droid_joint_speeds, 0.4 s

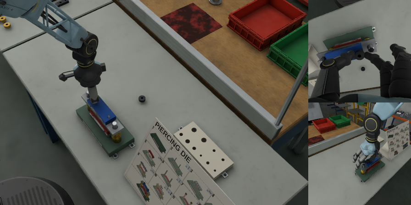R joints 21 27 31 129 -28 31 -51, 545 48 1020, -1 -1 -100, 13 99 -1, 24, tips 0 -25 175, 30 95 176, 0 22 177, -30 95 176. Torso joints 607. Base. Camera 389 -820 2118, 26 54 -80, 90 -43 0

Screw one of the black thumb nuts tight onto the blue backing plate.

[-0.41, -0.07, -0.49, 0.00, 0.46, -0.09, 1.51, 0.94, 0.000, 0.000, 0.000, 0.000, 0.000, 0.000, 0.000, 0.000, 0.000, 0.000, 0.000, 0.000, 0.000, 0.000, 0.000, 0.000]
